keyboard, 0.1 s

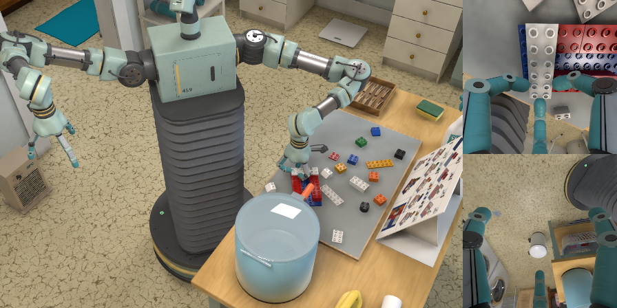R -525 1087 1049, 0 100 0, 96 0 27, 142, tips 0 -82 147, 71 41 147, -71 41 147. L 211 1378 1208, 0 100 2, 52 2 -85, 31, tips 0 27 132, 20 -13 133, -17 -10 131. Base. Camera 1426, -1 73 69, 100 1 0

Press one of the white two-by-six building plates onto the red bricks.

L> f2 x15
